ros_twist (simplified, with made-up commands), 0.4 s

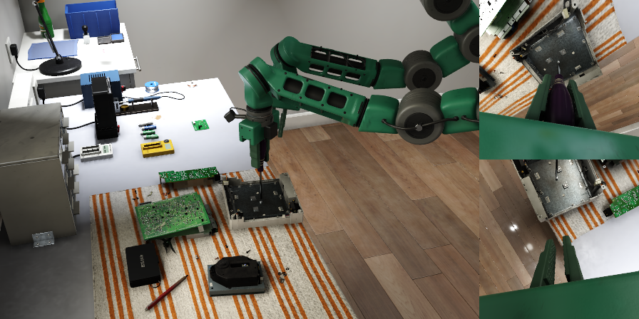R 441 -286 111, 27 38 -88, 94 -29 16, 15. L 531 -131 132, -1 0 -100, -79 -62 1, 29. Camera 870 1030 893, -20 -83 -53, -97 25 -2

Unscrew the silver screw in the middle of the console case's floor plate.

right_twist: {linear: {x: 0.000, y: 0.000, z: 0.000}, angular: {x: 0.00, y: 0.00, z: 0.00}}
right_gripper: {position: 0.015}
left_twist: {linear: {x: 0.003, y: 0.007, z: -0.003}, angular: {x: 0.07, y: -0.04, z: 2.00}}
left_gripper: {position: 0.000}
